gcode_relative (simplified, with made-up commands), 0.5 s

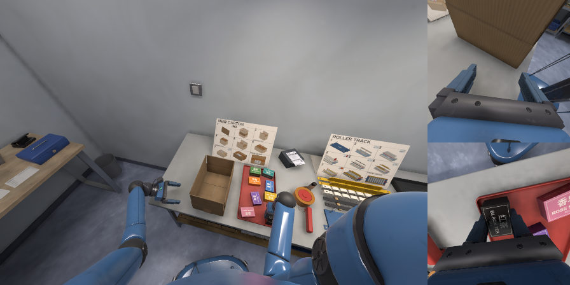R 306 -368 31, 0 0 -100, 43 90 0, 48. L 507 131 75, -3 -85 -53, -100 3 0, 94. Base. Camera 110 -14 881, 69 -12 -72, -17 -99 0

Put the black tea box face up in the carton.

T1 G91 G1 X0.4 Y1.0 Z37.1 A0.0 B0.0 C0.0 S38.0
